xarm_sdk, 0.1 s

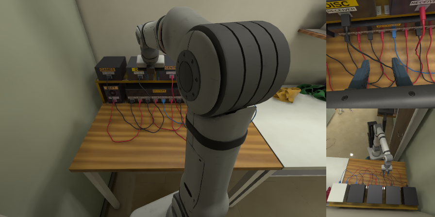R 574 -46 1043, 38 -13 -91, -35 -94 -1, 40. Base. Head -21 41. Camera 2 119 1359, 70 -27 -66, -36 -93 0
arm.set_servo_cartesian([574.4, -46.5, 1043.2, -179.5, -24.0, -20.5])
arm.set_gripper_position(307)
base.move(0.0, 0.0, 0.0)
head.move(-21.2, 41.0)

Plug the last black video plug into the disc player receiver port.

arm.set_servo_cartesian([522.0, -66.7, 1048.1, -180.1, -24.5, -20.4])
arm.set_gripper_position(581)
base.move(-0.1, 0.0, 0.0)
